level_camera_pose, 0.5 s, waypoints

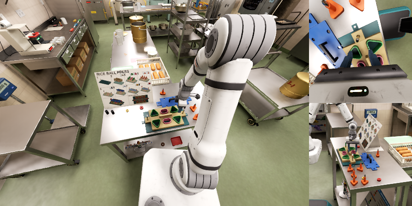R 181 626 452, 0 100 1, -11 1 -99, 49. Camera 735, 0 78 62, 100 0 0
R545657363500600501489501401049

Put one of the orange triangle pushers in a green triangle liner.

R583657357500600500445500416049
